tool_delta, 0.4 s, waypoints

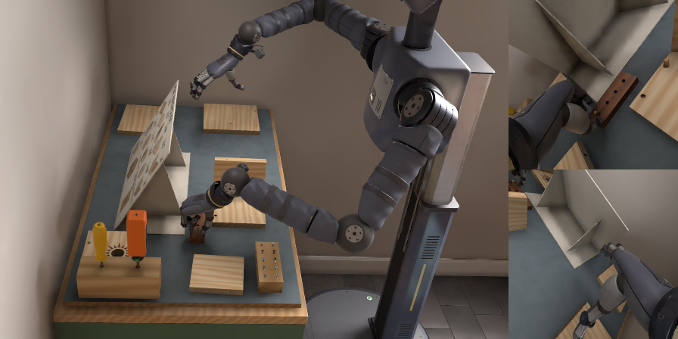R -45 885 1750, 0 100 0, -87 0 -49, 96, tips 15 -36 106, 21 129 107, 4 130 108, -12 131 105, -30 124 85. L -76 1040 1266, -1 100 0, 94 1 -34, 9, tips 15 -30 125, 15 -64 126, 7 -43 74, -10 -40 66, -21 -39 59. Base. Camera 1093, 4 55 83, 100 -8 0

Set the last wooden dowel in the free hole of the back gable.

R500500500t500500500i500499501m500500500r500500500l499501499 L500500501500500500491t500491500i502511500m500500500r500500500l500500500 B500500500
